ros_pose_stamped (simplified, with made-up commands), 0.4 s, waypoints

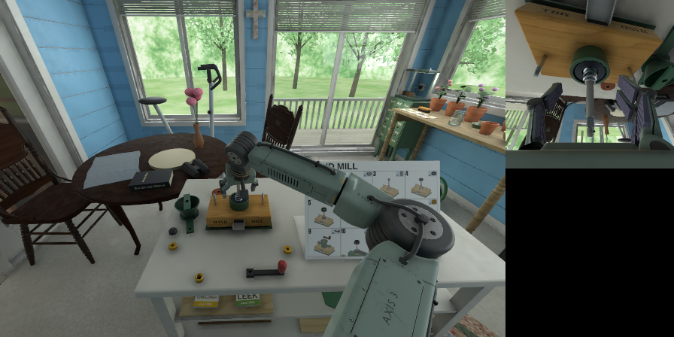R 812 127 133, 48 16 -87, -32 95 0, 90. Base. Camera 246 11 550, 86 10 -50, 12 -99 0
pose: {position: {x: 0.8123, y: 0.1272, z: 0.1326}, orientation: {x: -0.155, y: 0.954, z: 0.040, w: 0.256}}
gripper: {position: 0.0903}
base: {forward: 0.0000, left: 0.0000, turn_left: 0.000}

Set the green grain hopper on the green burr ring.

pose: {position: {x: 0.8125, y: 0.1269, z: 0.1452}, orientation: {x: -0.154, y: 0.954, z: 0.040, w: 0.255}}
